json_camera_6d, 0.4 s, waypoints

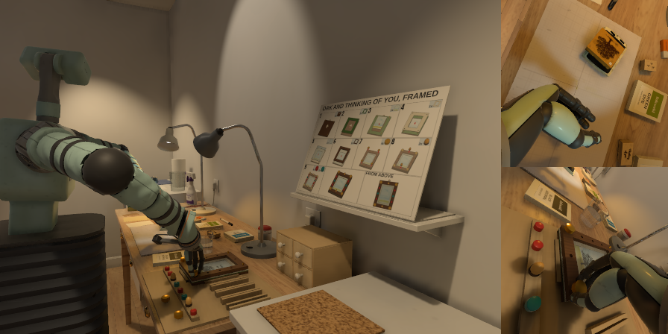R -170 318 953, 1 100 8, 26 -8 96, 15, tips 12 26 104, 19 53 105, 3 53 105. L -355 212 1411, 88 39 27, 46 -83 -31, 13, tips 10 -16 105, 17 -43 105, 3 -42 105. Base. Camera 445, -1 -100 -9
{"right": {"position": [-0.170, 0.318, 0.953], "rotation": [-0.966, -0.012, 0.258, 0.258, -0.078, 0.963], "gripper": 0.015, "thumb": [0.012, 0.026, 0.104], "index": [0.019, 0.053, 0.105], "middle": [0.003, 0.053, 0.105]}, "left": {"position": [-0.355, 0.212, 1.411], "rotation": [-0.103, -0.399, 0.911, 0.460, -0.831, -0.312], "gripper": 0.013, "thumb": [0.010, -0.016, 0.105], "index": [0.017, -0.043, 0.105], "middle": [0.003, -0.042, 0.105]}, "base": [0.000, 0.000, 0.000]}

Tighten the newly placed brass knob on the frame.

{"right": {"position": [-0.170, 0.318, 0.953], "rotation": [-0.720, -0.051, 0.692, 0.694, -0.067, 0.717], "gripper": 0.000, "thumb": [0.015, 0.042, 0.099], "index": [0.018, 0.042, 0.102], "middle": [0.004, 0.049, 0.104]}, "left": {"position": [-0.355, 0.212, 1.410], "rotation": [-0.103, -0.400, 0.911, 0.460, -0.831, -0.313], "gripper": 0.013, "thumb": [0.010, -0.016, 0.105], "index": [0.017, -0.042, 0.105], "middle": [0.003, -0.041, 0.105]}, "base": [0.000, 0.000, 0.000]}
